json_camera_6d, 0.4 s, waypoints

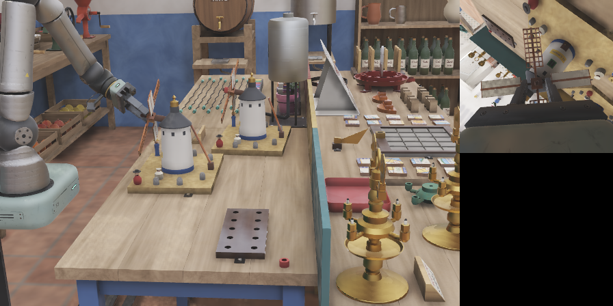R -258 -117 1864, 78 60 -20, -8 40 91, 37. Base. Camera 647, -3 -95 -31
{"arm": {"position": [-0.258, -0.117, 1.864], "rotation": [-0.623, 0.697, -0.357, -0.076, 0.400, 0.914], "gripper": 0.037}, "base": [0.000, 0.000, 0.000]}

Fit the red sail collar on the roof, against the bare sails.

{"arm": {"position": [-0.265, -0.124, 1.866], "rotation": [-0.620, 0.698, -0.359, -0.079, 0.400, 0.913], "gripper": 0.036}, "base": [0.000, 0.000, 0.000]}
